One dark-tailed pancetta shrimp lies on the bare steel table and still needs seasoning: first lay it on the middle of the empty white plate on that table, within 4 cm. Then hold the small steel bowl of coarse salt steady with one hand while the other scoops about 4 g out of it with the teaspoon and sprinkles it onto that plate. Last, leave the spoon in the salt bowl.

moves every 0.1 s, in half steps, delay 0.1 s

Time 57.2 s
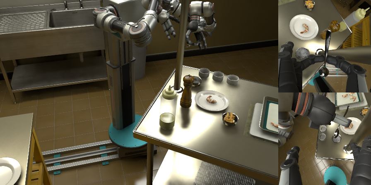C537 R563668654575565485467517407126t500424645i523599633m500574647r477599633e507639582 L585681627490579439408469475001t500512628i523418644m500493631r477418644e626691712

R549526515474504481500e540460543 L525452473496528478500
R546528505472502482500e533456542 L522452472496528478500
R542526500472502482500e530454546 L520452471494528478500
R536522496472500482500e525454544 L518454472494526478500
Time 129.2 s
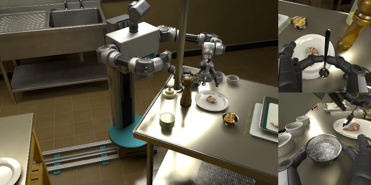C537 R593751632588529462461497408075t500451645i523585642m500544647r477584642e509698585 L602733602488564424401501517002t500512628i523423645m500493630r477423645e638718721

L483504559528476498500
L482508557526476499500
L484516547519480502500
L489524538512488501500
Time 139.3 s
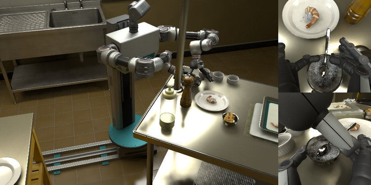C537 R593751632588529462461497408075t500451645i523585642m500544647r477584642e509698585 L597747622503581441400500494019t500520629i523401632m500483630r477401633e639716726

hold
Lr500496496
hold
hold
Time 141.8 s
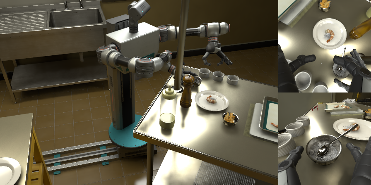C537 R593750632588529462461497408110t500435645i523603629m500564647r477602630e509697585 L619716621503581441400500494039t500529629i523397629m500472630r477397629e639704728

R497464508
R491466524
R486470540
R480474556
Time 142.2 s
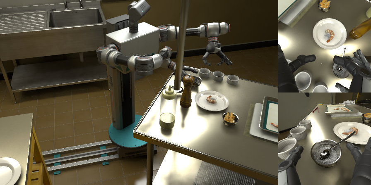C537 R592743635588530462461497408111t500435645i523603629m500564647r477602629e510693588 L619716621503581441400500494039t500529629i523397629m500472630r477397629e638704728

R472476564 L501500502
R464480565e533474547
R460484561e531454556
R464488550e524458551
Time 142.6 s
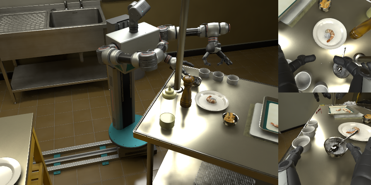C537 R585738649588530462462497408111t500435645i523603629m500564647r477602629e517687597 L619716621503581441400500494039t500529629i523397629m500472630r477397629e639704728

R475492536e516468539
R488496517e508482523
hold
R500502500
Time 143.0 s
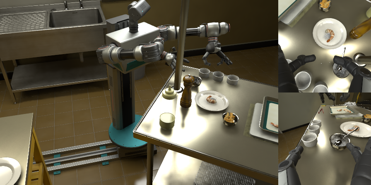C537 R580736655588529462461497408111t500435645i523603629m500564647r477602629e519682603 L619716621503581441400500494039t500529629i523397629m500472630r477397629e639704728

hold
hold
hold
hold
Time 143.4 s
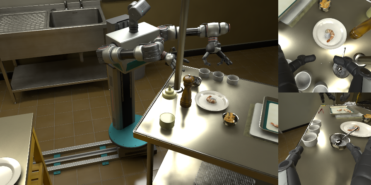C537 R580736655588529462461497408111t500435645i523603629m500564647r477602629e519682603 L619716621503581441400500494039t500529629i523397629m500472630r477397629e639704728

hold
hold
hold
hold
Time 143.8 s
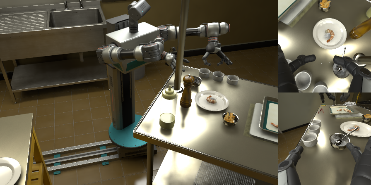C537 R580736655588529462461497408111t500435645i523603629m500564647r477602629e519682603 L619716621503581441400500494039t500529629i523397629m500472630r477397629e639704728

hold
hold
hold
hold
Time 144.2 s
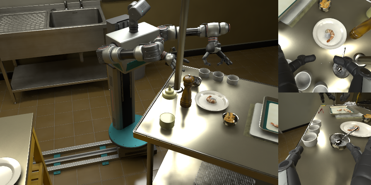C537 R580736655588529462461497408111t500435645i523603629m500564647r477602629e519682603 L619716621503581441400500494039t500529629i523397629m500472630r477397629e639704728

done
